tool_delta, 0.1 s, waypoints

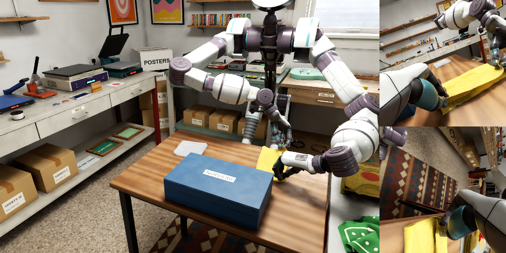R 432 621 1099, -9 72 -69, 91 34 24, 0, tips 16 49 154, 26 62 154, 6 64 155. L 365 626 869, -17 91 38, 83 34 -44, 0, tips 21 -53 154, 32 -67 156, 6 -61 154. Base. Camera 1456, -1 42 91, 100 2 0

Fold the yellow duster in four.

R501502498500500500500t507510496i503499499m500503498 L500502497498500500500t502493496i498504497m500496499 B500500500
